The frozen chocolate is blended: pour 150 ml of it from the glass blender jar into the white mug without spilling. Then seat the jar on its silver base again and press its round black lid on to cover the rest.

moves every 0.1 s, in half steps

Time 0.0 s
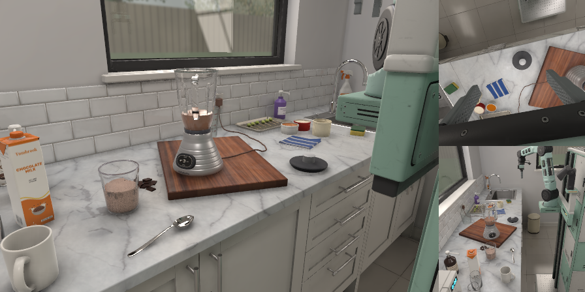C518 R612478493500600500424500436110e593405411

R499498496
R489506495497504502500
R471518493489510505500
R453532491482518510500
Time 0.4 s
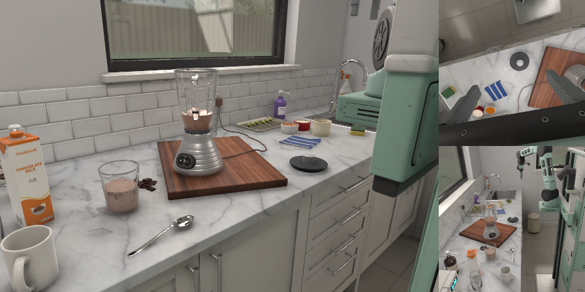C518 R609480493498600495421495439110e592405412

R440540490477522513500
R433546488474526515500
R429548488471526515500
R430546487471528515500
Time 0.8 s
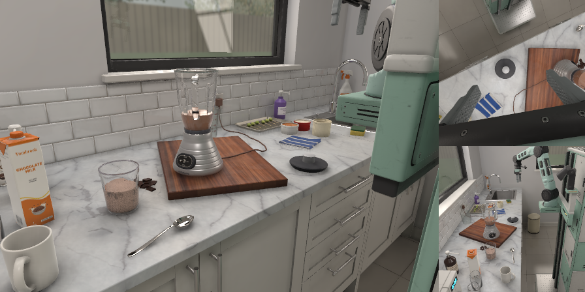C518 R596489491486597479413478455110e592408421

R429546488472528516500
R432546489472528516500
R430546490472526516500
R430544490472526516500
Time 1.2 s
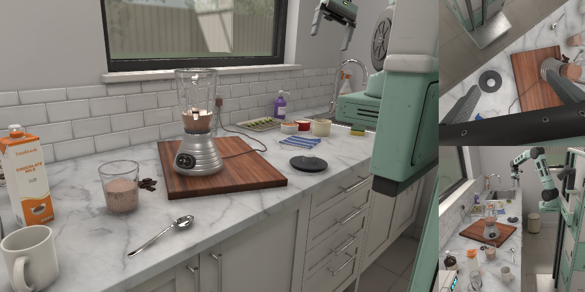C518 R583498490471590466410463477110e592412430

R428544491472528516500
R430546490473528514500
R431546491473526514500
R431546491474526515500
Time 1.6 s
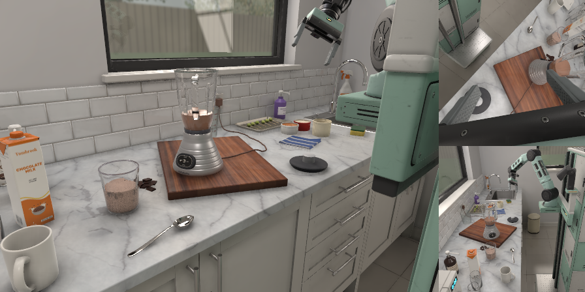C518 R569508488456579457412452501110e591417439

R432546493472528516500
R432544493474528515500
R431544491472528516500
R431544491474526515500
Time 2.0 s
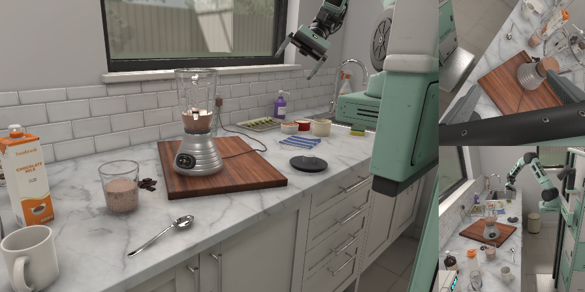C518 R558515488442567453419446524110e591423448

R433546495474526515500
R432546496473528514500
R433546495471528515500
R433546495472528516500
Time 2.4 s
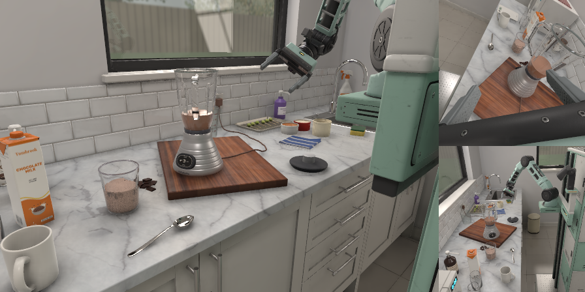C518 R543526487426549455433446550110e591431457

R434546496474528515500
R437546497474528515500
R436546498474526515500
R438548499474526515500
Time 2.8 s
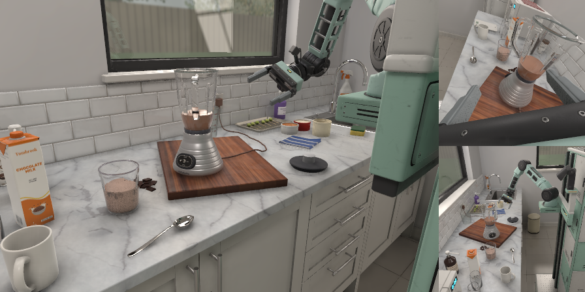C518 R530535488414533461449450570110e591441466

R437548497473528514500
R438548499471528515500
R440548500471528515500
R441550502474528515500
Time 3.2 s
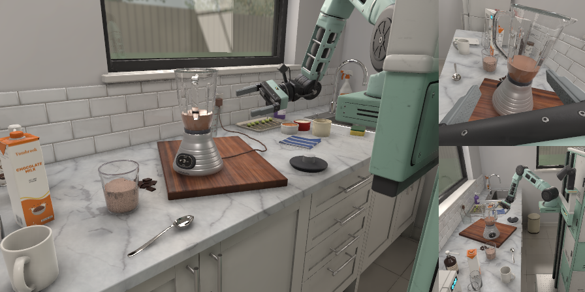C518 R519545488405518473468461586110e591454473

R441552499474528515500
R444552500474526515500
R444552500473526514500
R452546501476524511500
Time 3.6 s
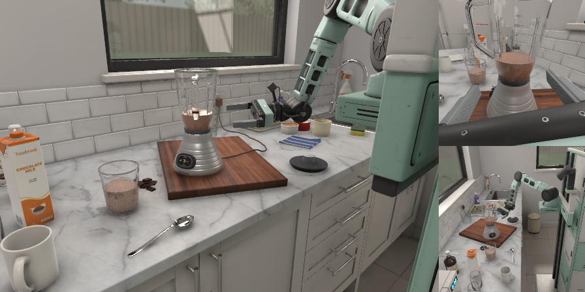C518 R508555489401505488487475596110e591470480

R458538499481522511500
R476524500487514506500
R489512498
R498500497498502501500
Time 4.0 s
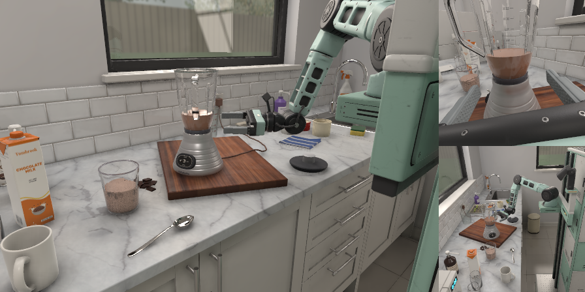C518 R503560489400500496496483598110e590480482

hold
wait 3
R499496496
hold
R499496496
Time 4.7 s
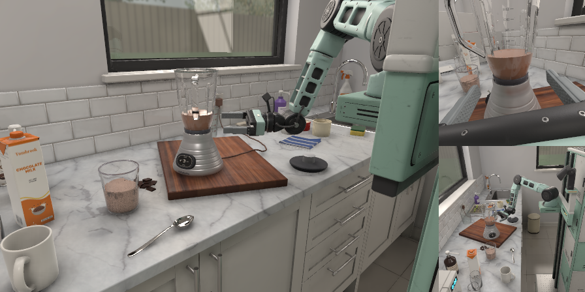C518 R503560489400500497497483598110e590480482

hold
hold
R475496495
R449494493500502500500
R431494491500504500500
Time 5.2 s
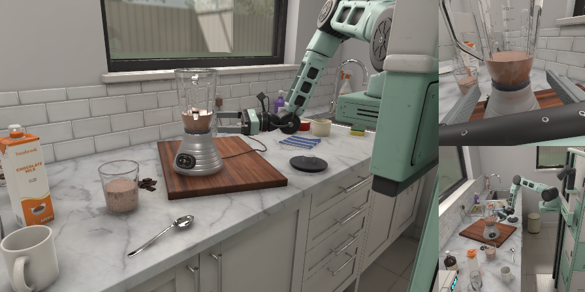C518 R497559489400500497497483598110e588480482

R434496492
R439496493
R443496495
R449494496
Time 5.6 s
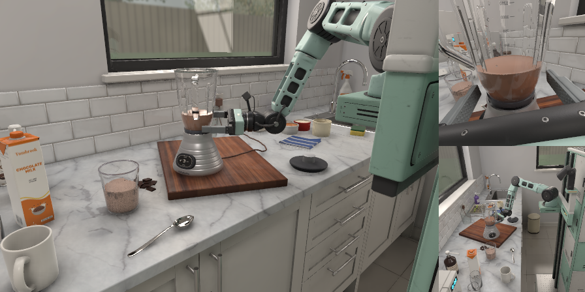C518 R485559488400500498498483599110e581482482

R452494497
R458492495
R466492497
R482494495
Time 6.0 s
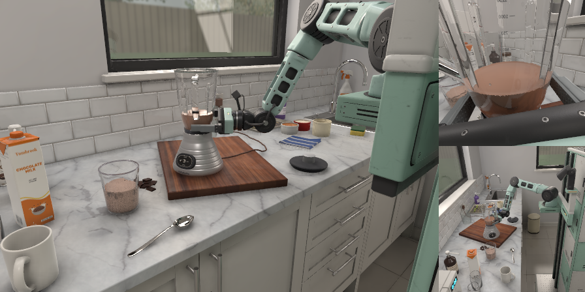C518 R478558488400500498498483599110e576482482

R492496496
hold
R501496497500500500460
R501498497500500500460
R501498497500500500460
R501498497
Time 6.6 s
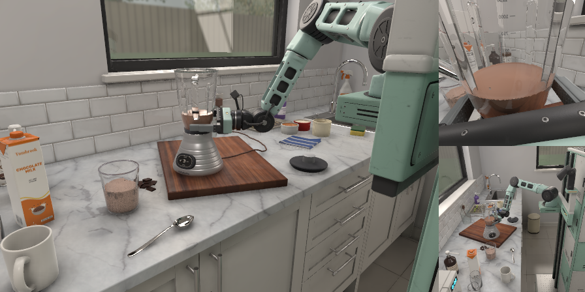C518 R477558488400500498498483599110e576482482

hold
R501498497502500499490
R501498497502500499490
R501498497503500501490
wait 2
R501480497e495482496
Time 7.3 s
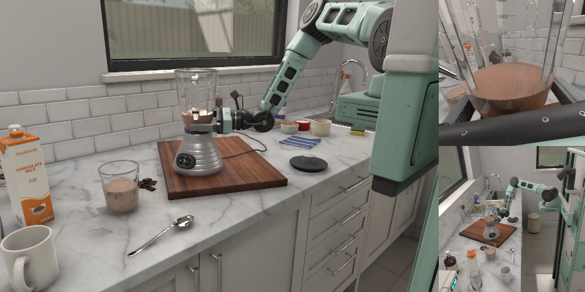C518 R477558488400500498498483599105e576482482

R499462496
R499438491501500502500
R495430482
R491440455498496501500
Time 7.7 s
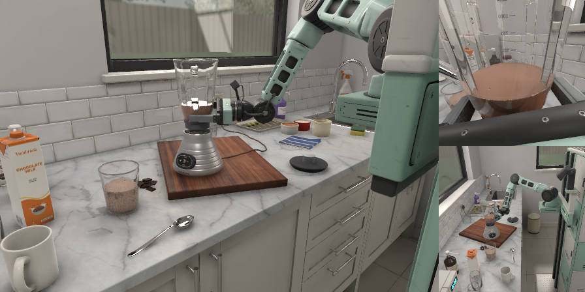C518 R477549486400501499499482598105e576474480

R482464425498490501500
R478484394498482501500
R475494379499476503500
R476496373499472503500
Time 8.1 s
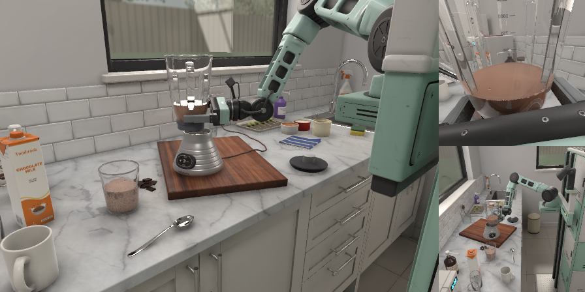C518 R473547467401501487487482597105e572471479

R476498373498472501500
R477500375497474499500
R478500372496472501500
R478502372492472498500
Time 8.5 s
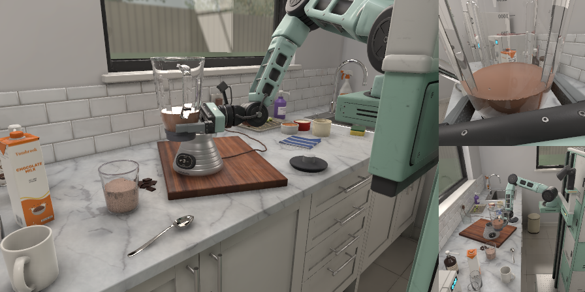C518 R468548443405501469469484594105e564473478

R479504374486472497500e442518486
R480504375481472494500e437518483
R481506377479472490500
R480506378478472489500
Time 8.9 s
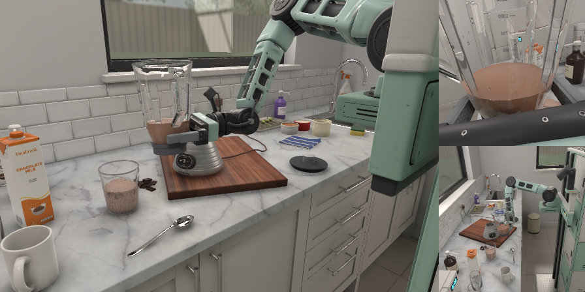C518 R464550419413501451451497587105e552476475

R480508375478472486500
R480508375477472487500
R481510377477472484500
R482512379476474483500
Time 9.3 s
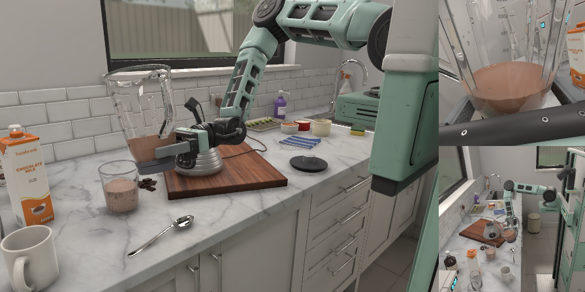C518 R460553396423501436437516576105e540482470

R483512380478474481500
R485514382479474480500
R483514383479474480500
R482516386480474478500
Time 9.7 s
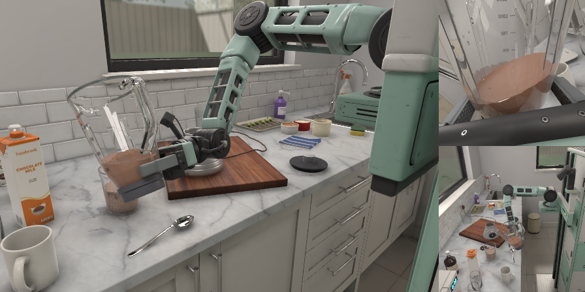C518 R456557373436501423429536560105e526489462

R485518389480474478500
R484518392483476478500
R485518394484476477500e438528431
R485516404485478479500e444524432
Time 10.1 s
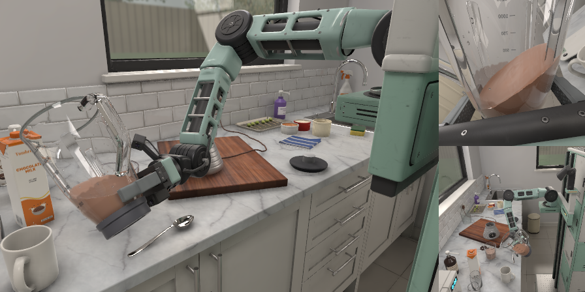C518 R453562353450500413428555542105e514495450

R488514416488480482500e450522435
R491510438491486487500e463514450
R494508456496490491500
R496500476498496497500
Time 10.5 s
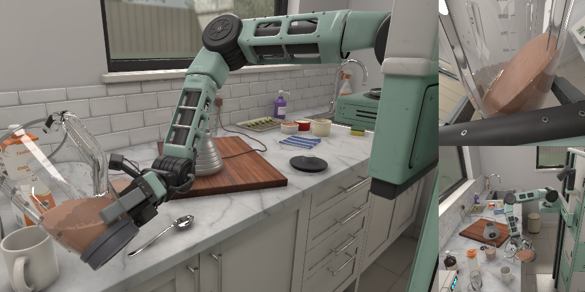C518 R451566341458500409431565532105e506499439

hold
hold
hold
hold
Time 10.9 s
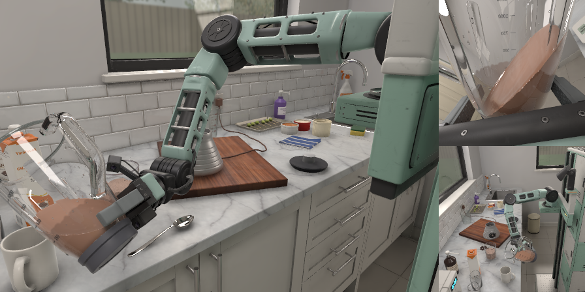C518 R451566341458500409431565532105e505499438

hold
R502492499501500504500
R503494501
hold
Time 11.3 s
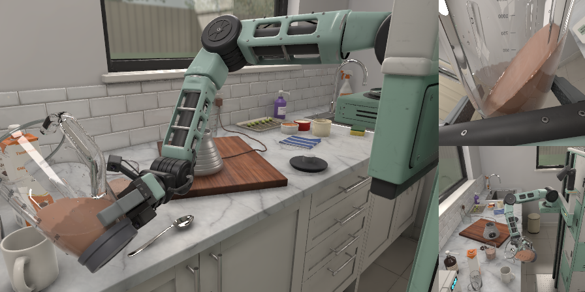C518 R451566341458500409431565532105e505499438

hold
hold
hold
hold
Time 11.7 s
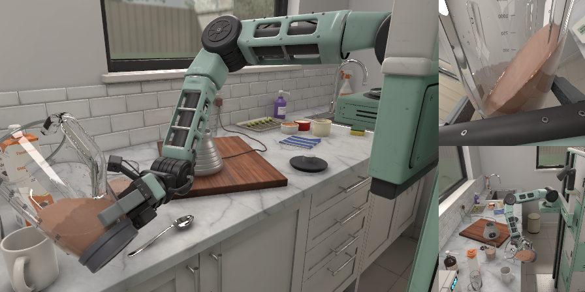C518 R451566341458500409431565532105e505499438

R503492498498498497500
R505492497496498491500
R507492495493498483500
R507494495491500480500
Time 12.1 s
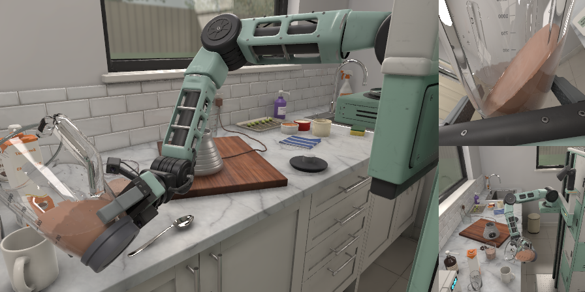C518 R451566341459500409436571529105e505498438

R505494497490500478500
R503494498488500479500
R502492499488500479500
R500492500490500482500
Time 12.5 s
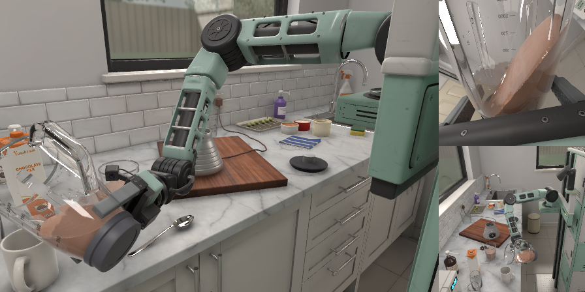C518 R452566340459500409451585522105e505499437

R498492501493500486500
R498492501495500489500
R500494500495500493500
R499492498497500495500
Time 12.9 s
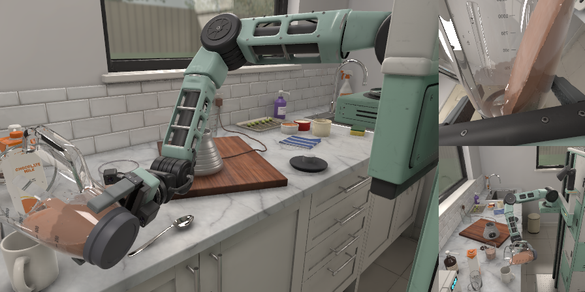C518 R451566341459500409460590518105e505498437

R499494498497500495500
R497492499497500495500
R498492501498500497500
R500492500497500499500
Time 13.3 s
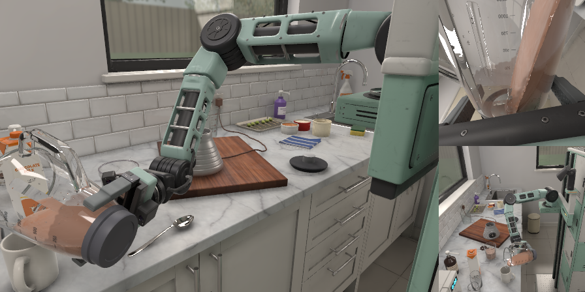C518 R451566341459500409466593515105e505498437

R500492500499500498500
R500494500
R500492500500500500500
R500494500498500501500
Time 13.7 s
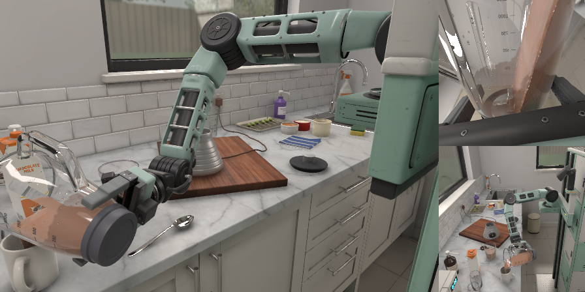C518 R450566341459500409469594514105e505498437

R499494498498500501500
R499494498499500503500
R501492497499500503500
R500492500
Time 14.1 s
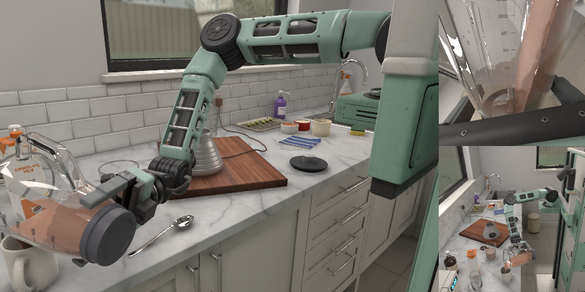C518 R450566341459500409470595513105e505498437

hold
R502494499502500503500
hold
hold
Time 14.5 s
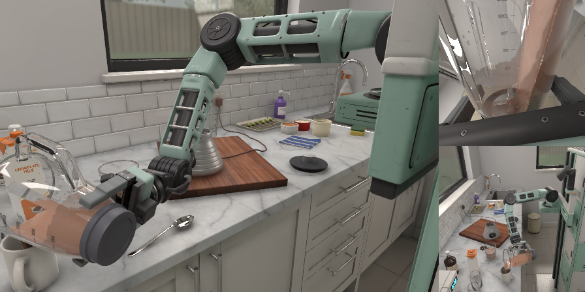C518 R450566341459500409471595513105e505498437

hold
hold
hold
hold
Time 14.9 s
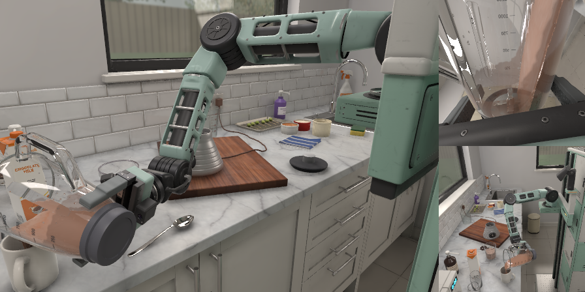C518 R450566341459500409471595513105e505498437

hold
hold
hold
hold
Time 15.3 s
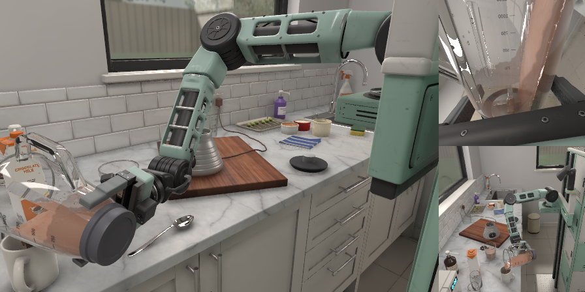C518 R450566341459500409471595513105e505498437

hold
hold
hold
hold
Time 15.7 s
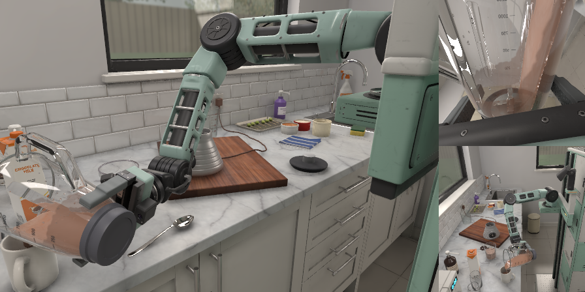C518 R450566341459500409471595513105e505498437

hold
hold
hold
hold
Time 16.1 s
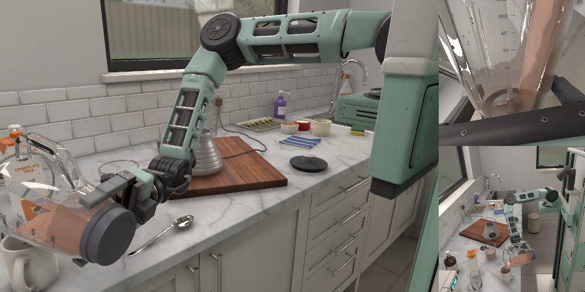C518 R450566341459500409471595513105e505498437

hold
hold
hold
hold
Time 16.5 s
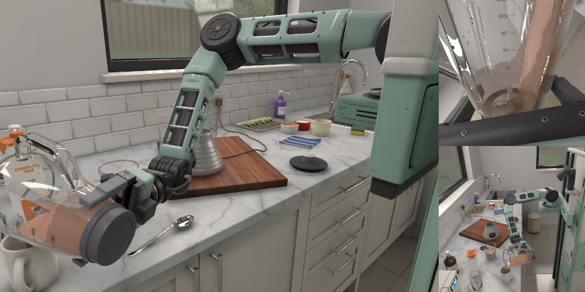C518 R450566341459500409471595513105e505498437

hold
hold
R506494498505500514500
R509494496509500523500
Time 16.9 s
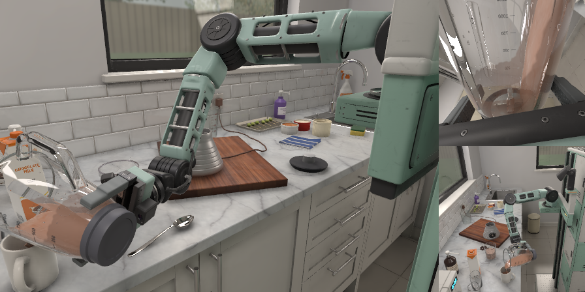C518 R450566341459500409470594514105e505498437

R511494495512500531500
R508492494513500530500
R507492495513500530500
R505492497512500528500
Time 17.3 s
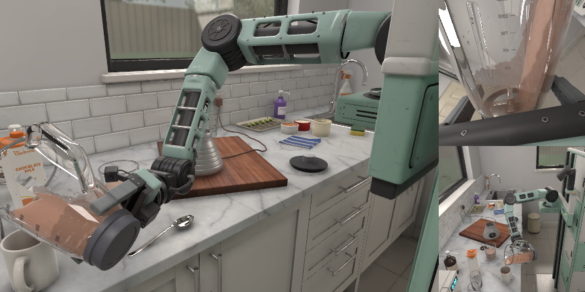C518 R452566340459500409452585522105e505499438

R503494498511500526500
R502494499509500523500
R500494500510500522500
R498494501510500522500
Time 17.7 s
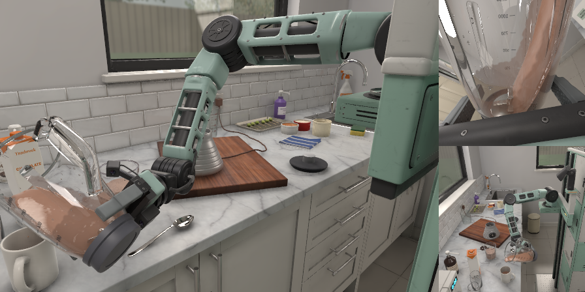C518 R452566340459501409440576527105e506499438

R498494501510500522500e497494495
R498494501507500522500
R497494499507500522500
R496494501509500520500
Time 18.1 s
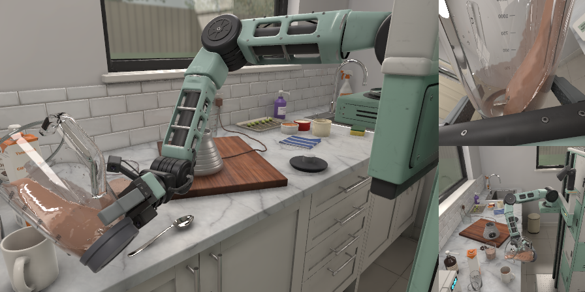C518 R451566341459500409431565531105e505499438

R494492502509500520500
R494492502509500520500
R492494503507500522500
R492494503507500522500
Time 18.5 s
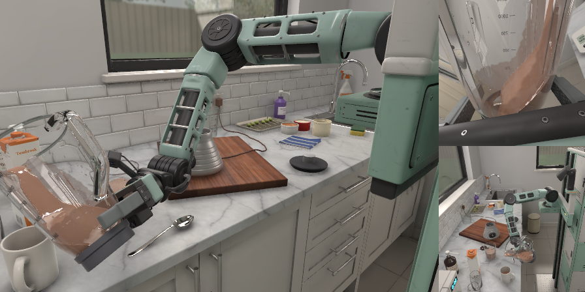C518 R449566341459501409423554535105e505499438

R491494504507500522500
R491492504508500519500
R491494504508500519500
R489494505508500519500
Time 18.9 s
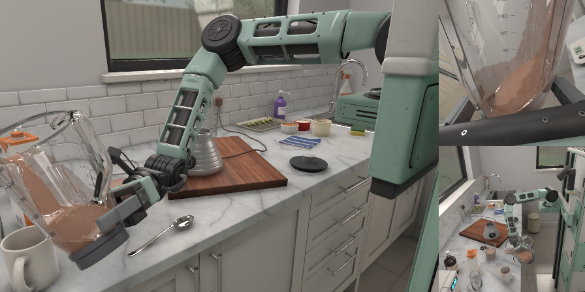C518 R447566343459501409418543537105e505499438

R486494505508500519500
R486492507508502519500
R492490517507504517500
R498484536507508517500
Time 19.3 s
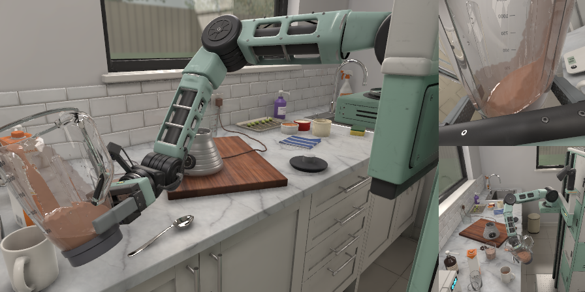C518 R445565345458501409414531541105e506499438

R507476560506514515500
R515468582506520513500
R523464601506524513500e559464576
R524462610506526513500e566460576
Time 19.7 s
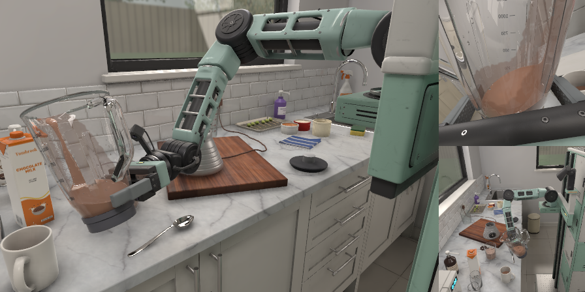C518 R448560362445501416418521554105e514495450

R525464611506526513500e566464568
R525468614508526512500
R526468616510528510500
R526472616510528510500
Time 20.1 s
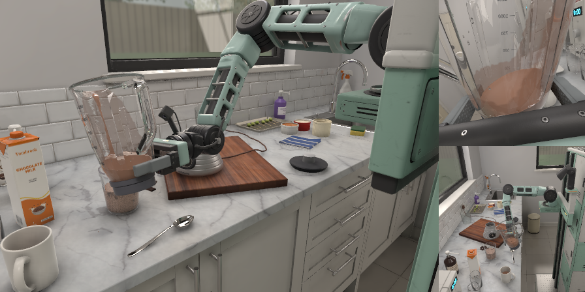C518 R453555384431501428429512569105e528488463

R526470616510526510500
R525472618510526510500
R526474616508528509500
R526476616507528507500
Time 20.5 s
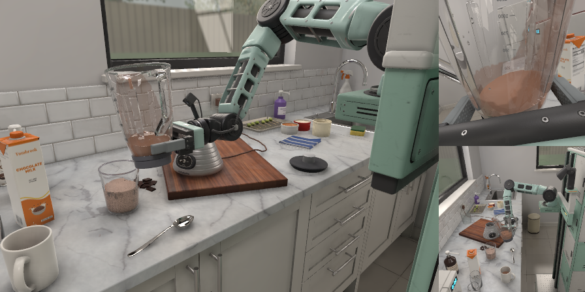C518 R458551408418501442442503582105e543482472

R526478616507528507500
R527478617508526504500e564468519
R528480619507528503500
R528480619504528502500
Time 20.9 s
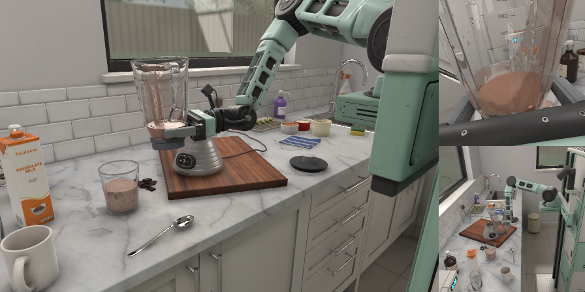C518 R462549428410501456456498590105e556477476

R527482620501528502500
R527484620498528501500
R527484620498528501500
R528486619500528500500
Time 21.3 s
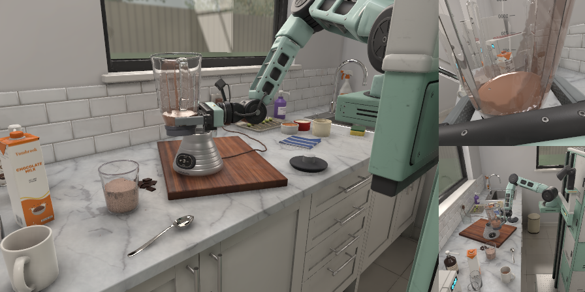C518 R468546454403501475475498597105e568474479

R529486623501528502500
R529488621501528502500
R529490613501526502500
R526492606500522500500
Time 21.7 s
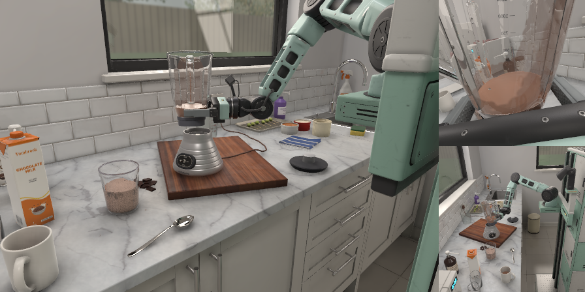C518 R474546477400501493493497600105e577473480

R523496586500514500500
R517504564500508500500
R510518532
R503524512
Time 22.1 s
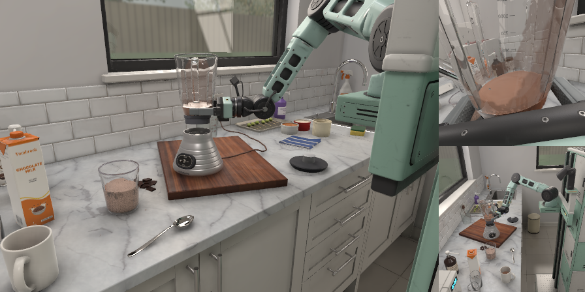C518 R477549489400501498498497600105e581474481

R499518498
R498502497
R499494496
hold
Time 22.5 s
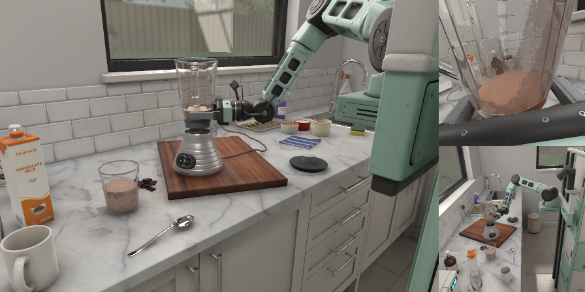C518 R477551489400501498498497600105e580477481

hold
hold
hold
R498492494
